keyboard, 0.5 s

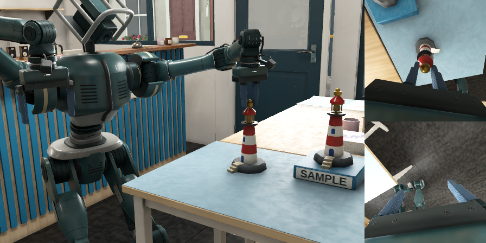R -351 223 1016, 0 100 0, -80 0 -59, 110. L 217 266 1325, 0 100 0, -89 0 -45, 31. Base. Camera 497, -1 24 97, 100 3 0

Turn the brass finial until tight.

L> f1 s1 q55
